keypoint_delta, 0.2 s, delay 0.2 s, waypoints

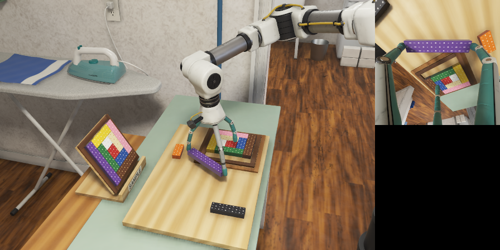R 71 715 946, 12 99 9, -19 -7 98, 175, tips 0 -98 198, 84 50 199, -76 44 201. Base. Camera 801, -2 54 84, 100 4 0

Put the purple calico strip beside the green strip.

R536501544546498542440501472t500504501i495495503m500500500 B500500500
